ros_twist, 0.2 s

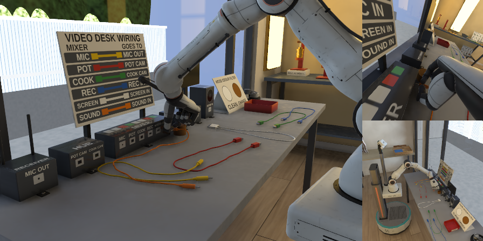R 767 -92 30, 30 -5 -95, 12 -99 9, 0, tips 24 53 155, 27 77 158, 9 64 89, -14 61 79, -32 59 72. Base. Camera -47 769 372, 65 -72 -25, -74 -67 0

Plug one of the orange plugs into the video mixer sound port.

twist: {linear: {x: -0.113, y: -0.027, z: 0.013}, angular: {x: 0.07, y: -0.09, z: -0.17}}
gripper: {position: 0.000}
thumb: {thumb_x: -0.002, thumb_y: -0.020, thumb_z: 0.010}
index: {index_x: -0.002, index_y: 0.019, index_z: 0.014}
middle: {middle_x: 0.000, middle_y: 0.000, middle_z: 0.000}
ring: {ring_x: 0.001, ring_y: 0.005, ring_z: -0.005}
little: {little_x: 0.000, little_y: 0.000, little_z: 0.000}
cmd_vel: {linear: {x: 0.000, y: 0.000}, angular: {z: 0.00}}
